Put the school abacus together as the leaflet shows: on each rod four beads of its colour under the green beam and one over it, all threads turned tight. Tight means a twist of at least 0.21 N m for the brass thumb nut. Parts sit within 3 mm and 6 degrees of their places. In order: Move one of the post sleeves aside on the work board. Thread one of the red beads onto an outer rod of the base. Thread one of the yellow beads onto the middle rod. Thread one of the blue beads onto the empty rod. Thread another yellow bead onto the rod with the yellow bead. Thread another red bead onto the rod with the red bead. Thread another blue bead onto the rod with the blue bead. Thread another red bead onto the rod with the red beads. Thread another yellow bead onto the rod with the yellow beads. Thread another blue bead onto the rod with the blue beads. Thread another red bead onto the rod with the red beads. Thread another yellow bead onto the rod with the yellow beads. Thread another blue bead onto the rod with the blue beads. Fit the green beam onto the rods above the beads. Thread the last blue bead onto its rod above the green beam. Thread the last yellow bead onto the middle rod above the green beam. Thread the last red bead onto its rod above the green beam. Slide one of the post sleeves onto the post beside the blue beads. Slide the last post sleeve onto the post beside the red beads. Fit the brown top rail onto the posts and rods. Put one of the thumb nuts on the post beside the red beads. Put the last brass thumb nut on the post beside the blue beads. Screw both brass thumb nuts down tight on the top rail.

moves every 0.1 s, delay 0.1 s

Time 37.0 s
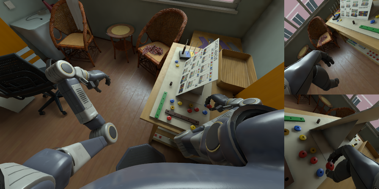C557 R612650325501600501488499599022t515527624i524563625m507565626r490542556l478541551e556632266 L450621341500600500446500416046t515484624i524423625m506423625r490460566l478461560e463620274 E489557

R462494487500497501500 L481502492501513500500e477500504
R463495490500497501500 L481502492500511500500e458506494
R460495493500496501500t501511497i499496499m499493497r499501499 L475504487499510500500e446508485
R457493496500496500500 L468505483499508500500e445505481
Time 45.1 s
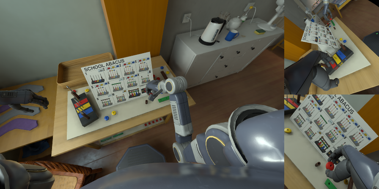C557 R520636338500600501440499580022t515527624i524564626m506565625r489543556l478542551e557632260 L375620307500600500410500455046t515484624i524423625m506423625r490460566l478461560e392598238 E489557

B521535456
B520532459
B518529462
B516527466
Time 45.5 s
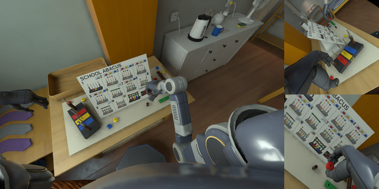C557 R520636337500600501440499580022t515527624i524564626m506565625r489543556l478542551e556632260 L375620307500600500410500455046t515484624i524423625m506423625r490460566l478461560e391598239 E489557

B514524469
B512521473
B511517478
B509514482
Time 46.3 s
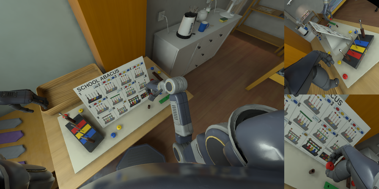C557 R520636337500600501440499580022t515527624i524564626m506565625r489543556l478542551e555632259 L375620307500600500410500455046t515484624i524423625m506423625r490460566l478461560e390598240 E489557

hold
hold
hold
hold
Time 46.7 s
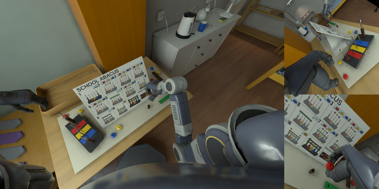C557 R520636337500600501441499580022t515527624i524564626m506565625r489543556l478542551e554632260 L375620307500600500411500455046t515484624i524423625m506423625r490460566l478461560e389598241 E489557

R487496492500502500500
R474492483500504500500
R464489476500505500500
R458487473500505500500t501514496i500496499m499492497
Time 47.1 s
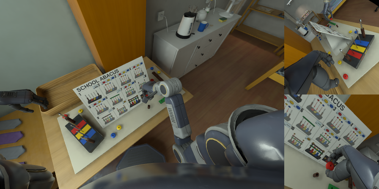C557 R512634333500600500444500583022t515527624i524564626m506565625r489543556l478542551e555632259 L375620307500600500410500455046t515484624i524423625m506423625r490460566l478461560e389598241 E489557

R456486472500505500500t501515496i500495499
R455487473500506501500t502517495m500491496
R455487473500506501500
R455487474499506500500t501516495i499494498
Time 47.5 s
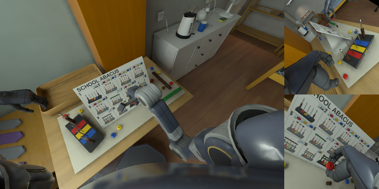C557 R492628321500600501451499587021t515528624i525564626m506565625r489543556l478542551e552632265 L375620307500600500411500455046t515484624i524423625m506423625r490460566l478461560e389598241 E489557

R454488475499506500500
R453489476500506501500
R453490478500506501500
R452491479500506500500
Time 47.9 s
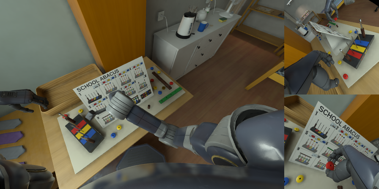C557 R471623310500600501459499591021t516528624i525564625m506565625r489543556l478542551e539628276 L375620307500600500410500455046t515484624i524423625m506423625r490460566l478461560e389598241 E489557

R451492481499505500500
R450493484499504501500
R449495486500504501500
R449496487500505501500
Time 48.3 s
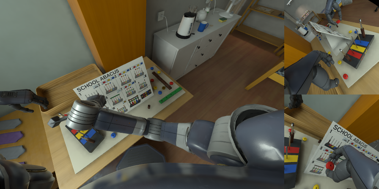C557 R449620303500600500466500594021t516528624i525564625m506565625r489543556l478542551e521619281 L375620307500600500411500455046t515484624i524423625m506423625r490460566l478461560e389598241 E489557

R448496489500505501500
R448497491500504501500
R448498491500504501500
R450499491500504501500
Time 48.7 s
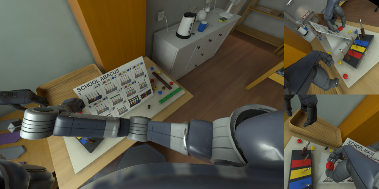C557 R426619299500600500473500596021t516528624i525564625m506565625r489543556l478542551e504607279 L376620307500600500411500455046t515484624i524423625m506423625r490460566l478461560e390598241 E489557

R459502493500504500500
R472506495
R487505498500501501500
R497502500
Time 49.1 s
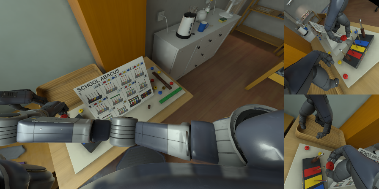C557 R410620296501600500478500598021t515528624i525564625m506565625r489543556l478542551e492592273 L376620307500600500411500455046t515484624i524423625m506423625r490460566l478461560e390598241 E489557

Rt501513496i499496499
Rt500511497m500492497
R502501499
R500507499i499497499
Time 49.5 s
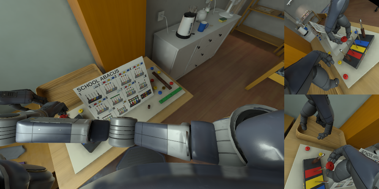C557 R409621296500600500478500598022t515527624i525564625m506565625r489543556l478542551e491591273 L376620307500600500410500455046t515484624i524423625m506423625r490460566l478461560e390598241 E489557

R499514499
R500514498
R501510499501499501500
R501505499
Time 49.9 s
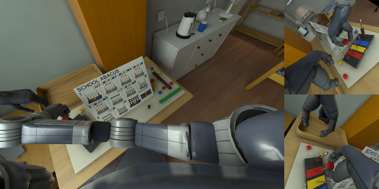C557 R408626296500600500478500598022t515527624i524564625m506565625r489543556l478542551e491593272 L376620307500600500411500455046t515484624i524423625m506423625r490460566l478461560e390598241 E489557

hold
Rt501513496i499496499m499492497
Rt501515496i499495499m499491497
R501503500t501516496i499494499
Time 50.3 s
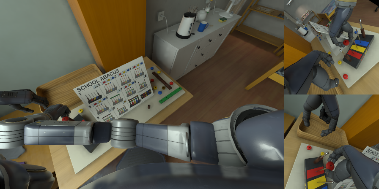C557 R408627296500600501477499597022t515527624i524564625m506565625r489543556l478542551e492594272 L376620307500600500411500455046t515484624i524423625m506423625r490460566l478461560e389598241 E489557

R502514500
R502527500
R501535500
R501537500t501512497i499498499m500493497
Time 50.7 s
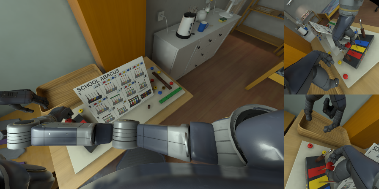C557 R408635296500600500477499597021t515527624i524563626m505564625r489543556l478542551e493595272 L376620307500600500411500455046t515484624i524423625m506423625r490460566l478461560e390598241 E489557

R501534499
R501528499
R502515500t500512497
R502504500
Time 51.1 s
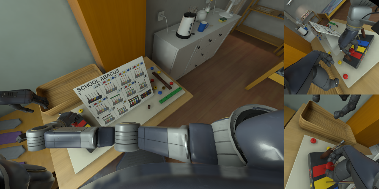C557 R408649296500600501478500597022t515527624i524563625m505565625r489543556l478542551e494598270 L376620307500600500411500455046t515484624i524423625m506423625r490460566l478461560e390598241 E489557

hold
hold
Rt500506499i500498500m500497499
R501498499t499500500i500499500m500499500
Rt500499500i500502500m500501500
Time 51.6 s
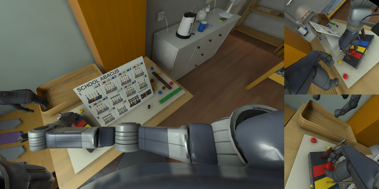C557 R408649296500600501477499597023t515526624i524563626m505565625r489543556l478542551e494598270 L376620307500600500411500455046t515484624i524423625m506423625r490460566l478461560e390598241 E489557

R501496499t500498500i500503500m500503500
R501482499t500497500i500505500m500504500
R501466499t500492500i500510500m500508500r500499502l500500502
R502454500i500511500m501509500r501497503l500499504
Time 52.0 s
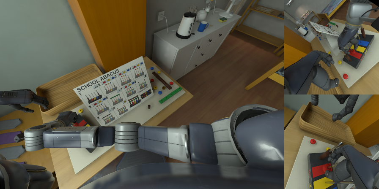C557 R408644295499600501477499597030t515523624i524568626m505569625r489543556l478542551e494598270 L376620307500600500411500455046t515484624i524423625m506423625r490460566l478461560e390598241 E489557

R504448500m501507500r500498506l500499503 L503501500
R511450500r500499504l501498505 L510511505500501500500e500501497
R522457502500499499500t500499500l501500503 L517523511500502500500e500501494
R538474505500497499500r500500502 L523533515500503500500e504505497
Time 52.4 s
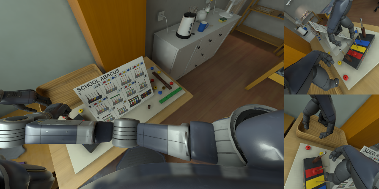C557 R411623296499600501477499597045t515517624i524577626m506577625r490540561l478540556e493595273 L378623309500600500410500456046t515484624i524423625m506423625r490460566l478461560e390598241 E489557

R551489506500496500500r500500502l500500502 L528539518500503500500e509512504
R557496506500496500500r500500502 L530541519500503500500
R557497506500497499500r500500502e534529513 L529540518501504500500
R556497506500496499500r500500502 L528540518501504500500
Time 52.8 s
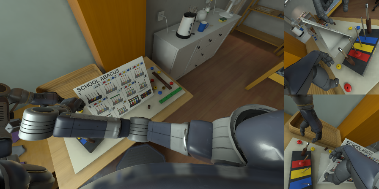C557 R432617299499600501472499596045t515517624i524577626m506577625r490540564l478540559e504607278 L389641317500600499408500461046t515484624i524423625m506423625r490460566l478461560e393603241 E489557

R556496506500496499500r500500502 L526540518500503501500
R556496506500496499500l501499501 L520536513500502501500
R556496506499496499500e528523483 L513529507
R556496506499496499500e523523466 L507516503501501500500
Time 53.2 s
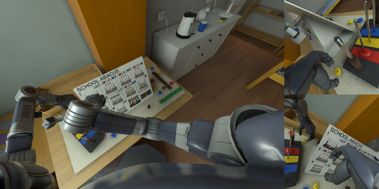C557 R456615302499600500466499594045t515517624i524577626m506577625r490540566l478539559e519618281 L399658323500600499406500465046t515484624i524423625m506423625r490460566l478461560e399608246 E489557

R556497505500496499500e521520465
R556497506501497499500e520515470
R557497507501497499500e518511474
R557497508500496499500e515508477
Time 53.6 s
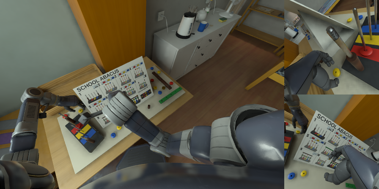C557 R480613305499600500461500592045t515517624i524577626m506577625r490540566l479539560e529626268 L400660324500600500406500466046t515484624i524423625m506423625r490460566l478461560e400610248 E489557

R556498509500496499500e512506480
R555501511501495499500e516504489
R553504514501495499500e520505497
R551509520500496499500e522505499
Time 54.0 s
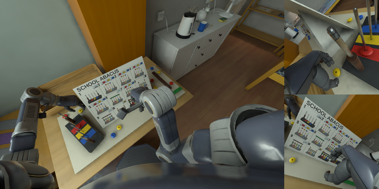C557 R504613310499600500455499589045t515517624i524577626m506577625r490540566l479539560e536630259 L400660324500600500406500465046t515484624i524423625m506423625r490460566l478461560e400610248 E489557

R547515524500496499500
R541520529500496500500
R535525533500497500500 L501500499
R528529535500498500500
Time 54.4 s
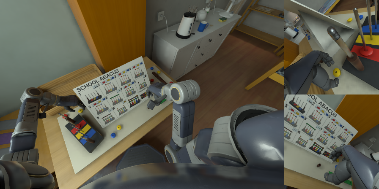C557 R522620321500600500449500586045t515517624i524577626m506577625r490540566l479539560e545632258 L399660324500600500406500465046t515484624i524423625m506423625r490460566l478461560e400610247 E489557

R523532537501498500500
R518534538501498500500
R515535539501497500500
R513535539501497500500
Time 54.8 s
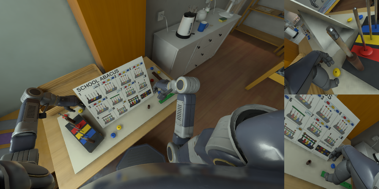C557 R531633336500600500447500585045t515517624i524577626m506577625r490540566l479539560e547632258 L399661324500600500406500465046t515484624i524423625m506423625r490460566l478461560e400610247 E489557

R513536539501498500500
R513536539501498500500
R512535538501497499500
R509532529
